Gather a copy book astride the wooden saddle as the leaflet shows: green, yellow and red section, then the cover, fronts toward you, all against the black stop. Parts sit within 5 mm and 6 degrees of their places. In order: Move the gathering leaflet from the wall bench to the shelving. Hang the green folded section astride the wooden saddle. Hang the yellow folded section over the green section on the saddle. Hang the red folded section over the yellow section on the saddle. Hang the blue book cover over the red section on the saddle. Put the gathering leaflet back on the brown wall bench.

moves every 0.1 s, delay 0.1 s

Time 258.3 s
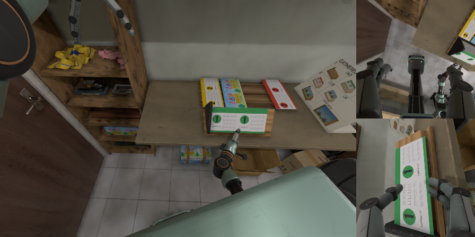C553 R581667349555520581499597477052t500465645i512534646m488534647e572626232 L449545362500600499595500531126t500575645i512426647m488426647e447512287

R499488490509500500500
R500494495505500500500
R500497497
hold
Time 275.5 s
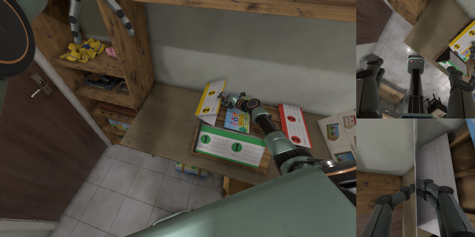C553 R567653410451543576549585484000t500493643i512506645m488506645e596611287 L449545362500600499595500531126t500575645i512426647m488426647e447512286

R513448484505501515500
R510451484507502516500
R495457487510505514500
R479463491513509511500
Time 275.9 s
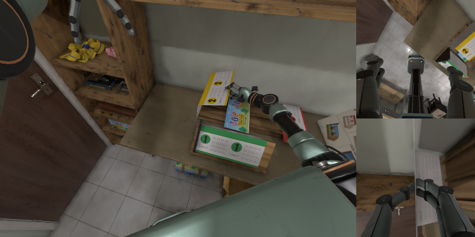C553 R572632405445527579531594489000t500493643i512506645m488506645e611603280 L449545362500600499595500531126t500575645i512426647m488426647e447512286

R472469493513512508500
R474471493513513506500
R481471491512514506500
R489472488510515506500
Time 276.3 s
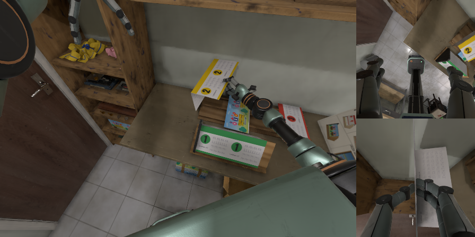C553 R563617402456505590518598503000t500493643i512506645m488506645e611606273 L449545362500600499595500531126t500575645i512426647m488426647e447512287

R496474486508516507500
R501476485506517507500
R506478484505518506500
R510480483504518505500
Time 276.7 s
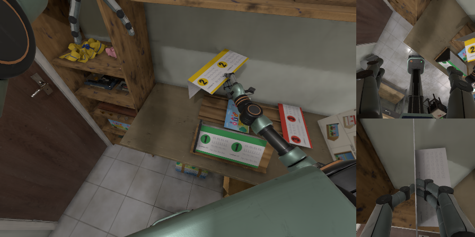C553 R561607397479492597510599511000t500493643i512506645m488506645e607612267 L449545362500600499595500531126t500575645i512426647m488426647e447512287

R514484481503518505500
R518488480502518505500
R521491479500519505500
R522494479499519505500
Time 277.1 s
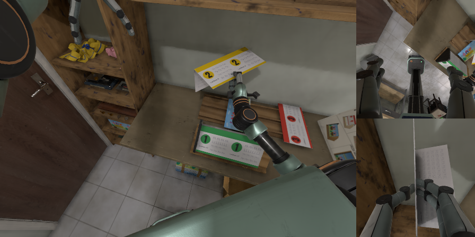C553 R569600389507487599506599512000t500493643i512506645m488506645e604615262 L449545362500600499595500531126t500575645i512426647m488426647e448512287

R523497478498518505500i500477487m500479489
R523499478497518504500
R524502477496519503500
R524505478495518502500
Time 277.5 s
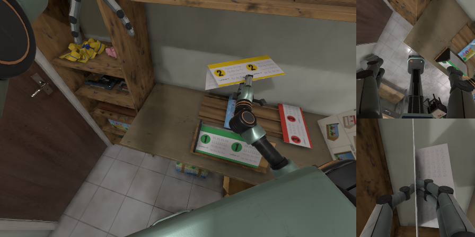C553 R579599380534493594502600507000t500493643i512506644m488506645e601617259 L449545362500600499595500531126t500575645i512426647m488426647e447512287

R520505482496514501500
R515503487497510501500
R507501493498505501500
R502499497
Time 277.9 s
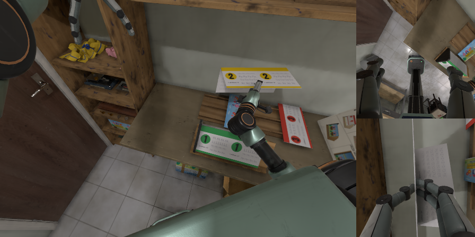C553 R589602373553500585500600500000t500493643i512506644m488506645e600618258 L449545362500600499595500531126t500575645i512426647m488426647e447512287

hold
R499498499501501499500
hold
hold
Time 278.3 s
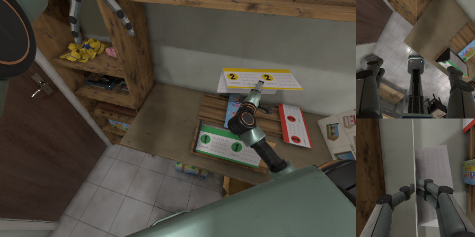C553 R589602372555500584500600500000t500493643i512506644m488506645e599619258 L449545362500600499595500531126t500575645i512426647m488426647e447512287

hold
B500507496
B499518489
B498531481
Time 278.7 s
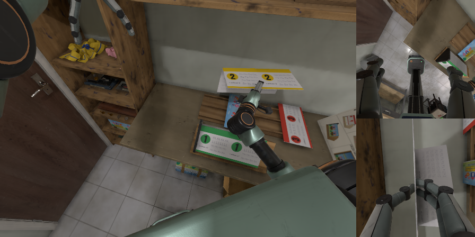C553 R589602372555500583500600500000t500493643i512506644m488506645e598619257 L449545362500600499595500531126t500575645i512426647m488426647e447512286

B497543475
B497553469
B498560465
B498561463
